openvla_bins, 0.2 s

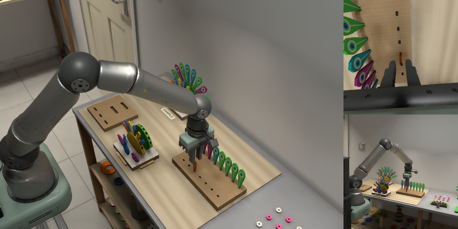R 81 147 1155, 0 76 65, -82 37 -43, 19. Camera 971, 0 -76 -65

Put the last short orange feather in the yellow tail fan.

128 138 136 128 128 128 43
